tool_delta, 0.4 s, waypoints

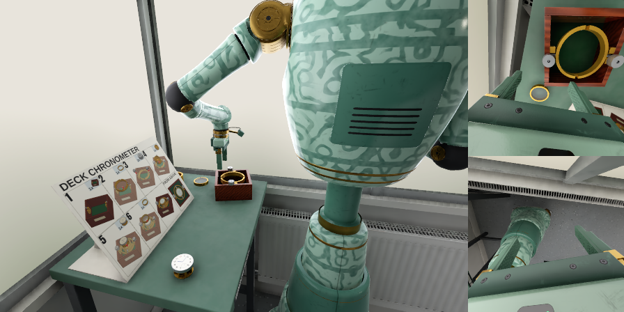R 547 357 853, 0 100 1, 100 0 8, 110. L -60 405 975, 0 100 0, -17 0 -99, 92. Base. Camera 517, -1 36 93, 100 2 0

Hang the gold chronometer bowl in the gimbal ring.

R500500500 L405511509499499398500 B500500500
